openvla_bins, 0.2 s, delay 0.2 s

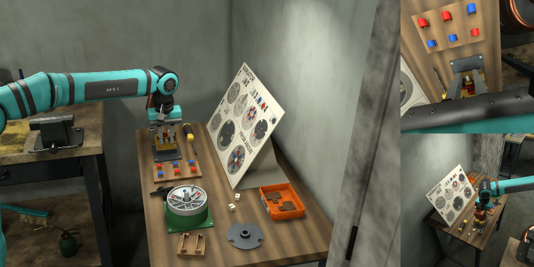R -118 22 1445, 2 86 51, -98 11 -15, 26. Camera 826, -2 -86 -51

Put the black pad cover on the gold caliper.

127 118 109 124 125 126 73
